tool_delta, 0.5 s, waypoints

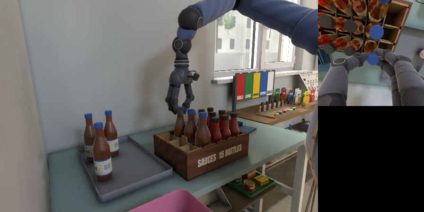R 85 187 784, -3 100 -1, -78 -3 -62, 13, tips 0 -18 175, 15 18 177, -15 18 177. Base. Camera 387, -1 21 98, 100 4 0

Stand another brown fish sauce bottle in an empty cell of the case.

R500500501500500500508t500495500i500505500m500505500
